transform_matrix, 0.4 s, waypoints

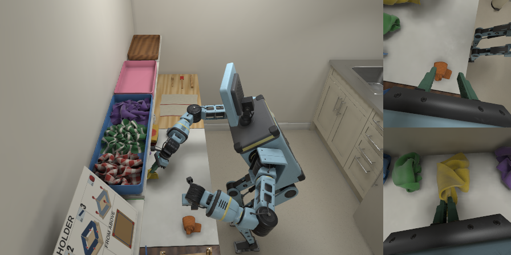R 682 54 80, 60 19 -78, 28 -96 -2, 5. L 450 400 210, -1 -44 -90, -100 0 1, 51. Base. Camera 518 1239 1348, -5 -78 -62, -100 5 2
right matrix: 0.747 0.282 0.602 0.682 0.210 -0.959 0.190 0.054 0.631 -0.016 -0.776 0.080; gripper: 0.005
left matrix: 0.000 -1.000 -0.006 0.450 -0.898 0.002 -0.441 0.400 0.441 0.006 -0.898 0.210; gripper: 0.051
base: 0.000 0.000 0.000

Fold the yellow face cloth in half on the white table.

right matrix: 0.787 0.216 0.578 0.641 0.163 -0.976 0.142 0.046 0.595 -0.017 -0.804 0.130
left matrix: 0.008 -1.000 -0.005 0.454 -0.844 -0.004 -0.536 0.375 0.536 0.009 -0.844 0.220
base: 0.000 -0.001 -0.001
